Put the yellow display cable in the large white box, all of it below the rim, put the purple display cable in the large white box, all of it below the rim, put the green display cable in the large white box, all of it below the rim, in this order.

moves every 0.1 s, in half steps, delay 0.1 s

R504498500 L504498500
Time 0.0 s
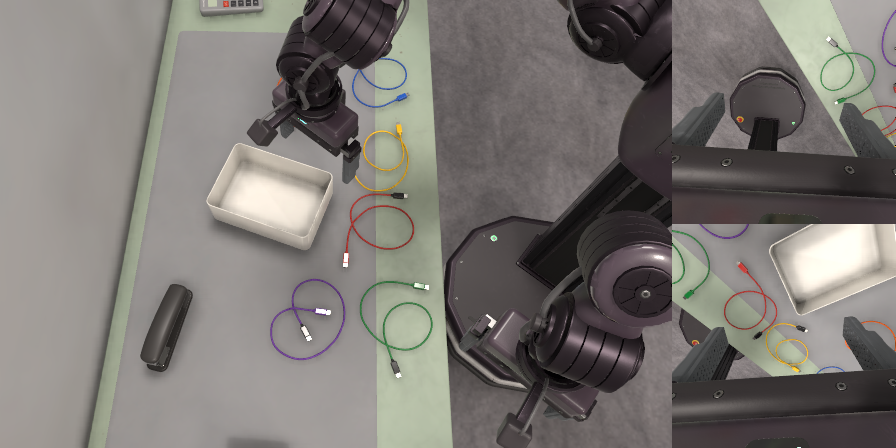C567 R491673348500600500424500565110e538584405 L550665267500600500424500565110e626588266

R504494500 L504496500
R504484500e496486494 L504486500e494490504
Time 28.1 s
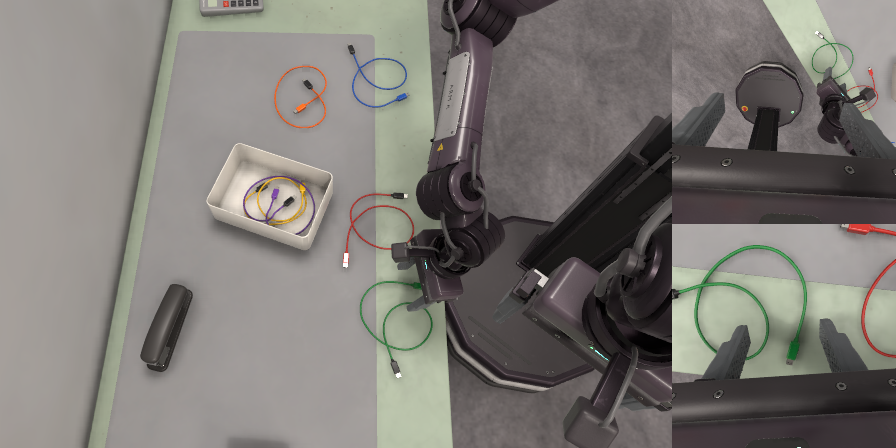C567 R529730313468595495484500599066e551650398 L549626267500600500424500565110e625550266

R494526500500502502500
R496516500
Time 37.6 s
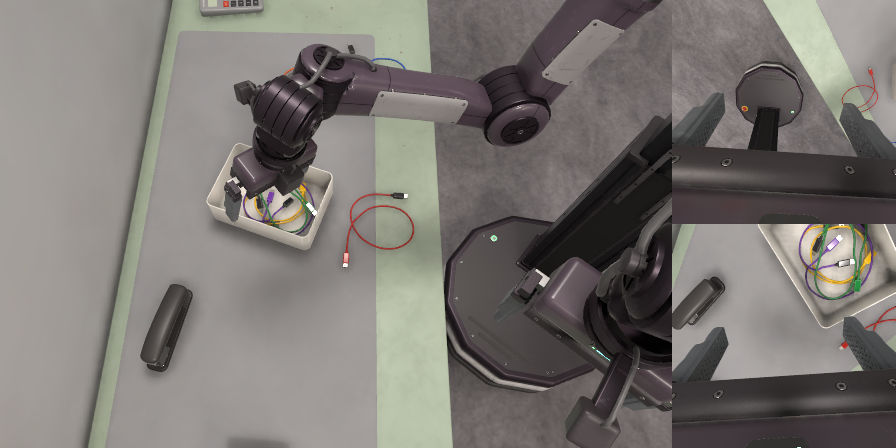C567 R471684337476597496575521563110e562658361 L550626267500600500424500565110e626550266

hold
R504498498
hold
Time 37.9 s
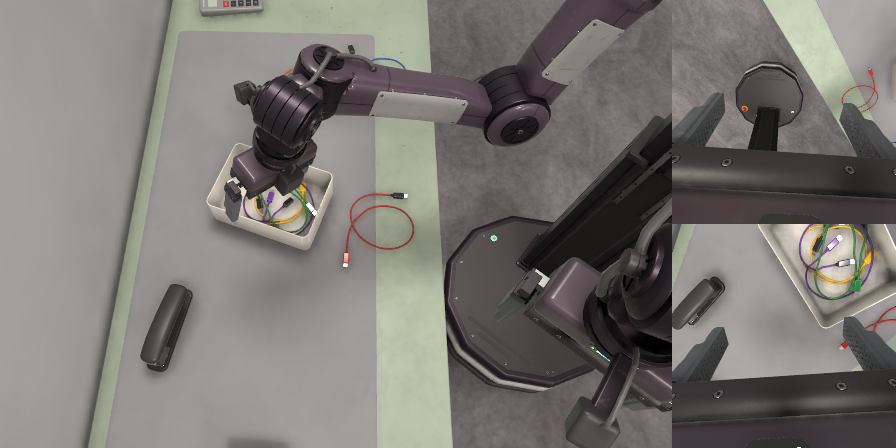C567 R471684337476597496575521563110e562658361 L550626267500600500424500565110e626550266

R504498500
hold
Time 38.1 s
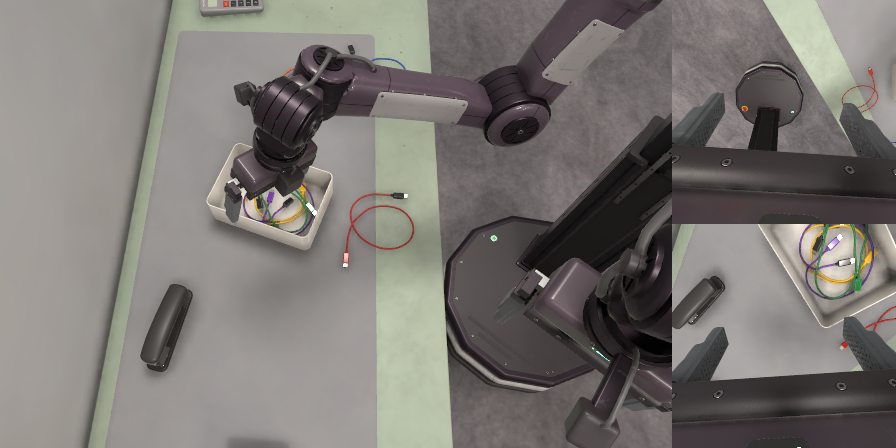C567 R471685336476597496575521563110e562658361 L550626267500600500424500565110e626550266

hold
hold
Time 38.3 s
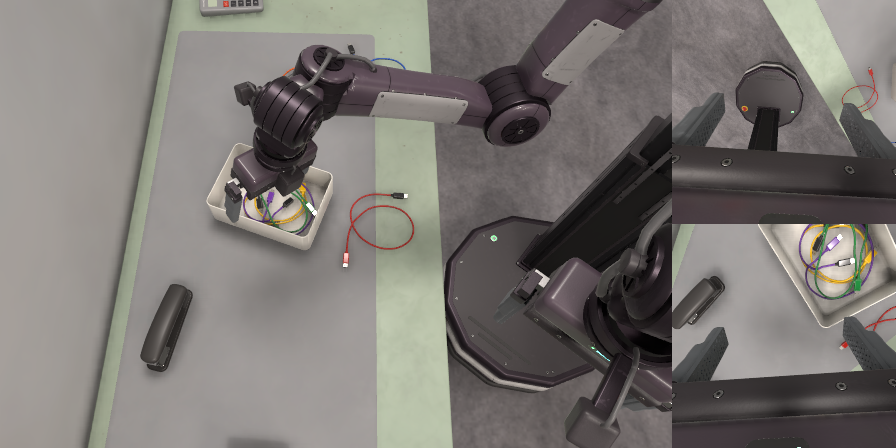C567 R471685337476597496575521563110e562658361 L550626267500600500424500565110e626550266

hold
hold
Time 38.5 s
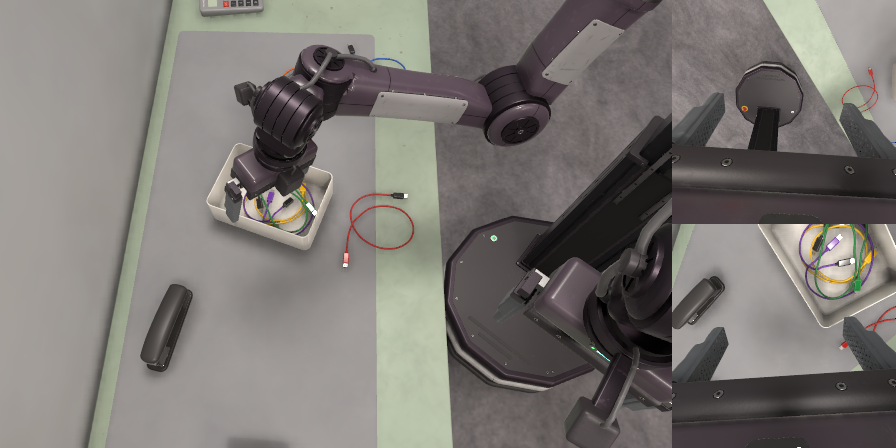C567 R471685337476597496575521563110e562658361 L550626267500600500424500565110e626550266

hold
hold
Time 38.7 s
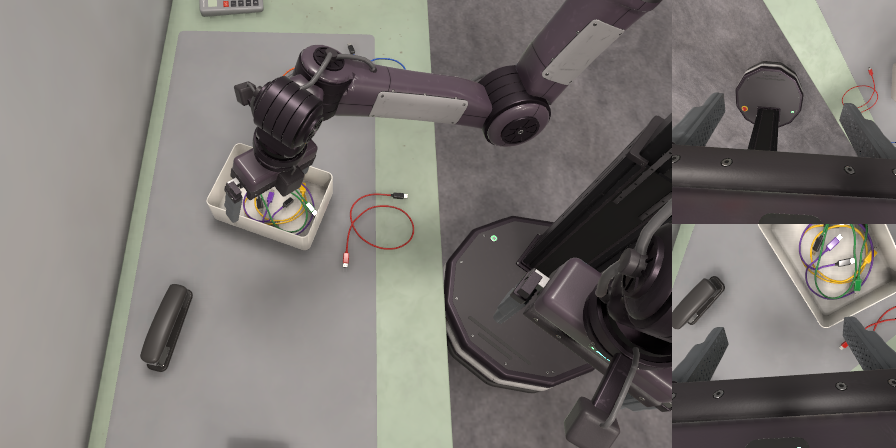C567 R471685337476597496575521563110e562658361 L550626267500600500424500565110e626550266

done
